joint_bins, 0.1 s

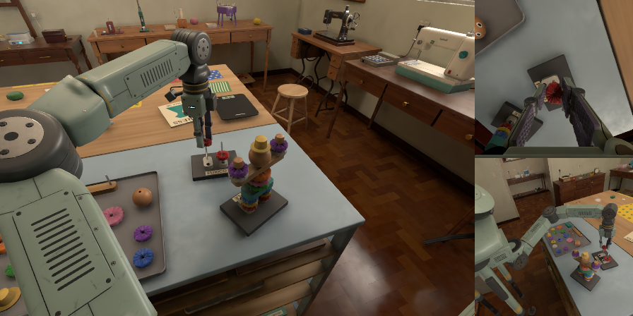R joints -21 112 87 80 68 96 -110, 754 -209 961, 0 -1 -100, 76 -65 0, 29. Torso joints 599. Base. Camera 231 -41 1338, 67 -37 -64, -48 -88 0

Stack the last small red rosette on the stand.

128 126 130 131 131 125 126 54 128 128 128 128
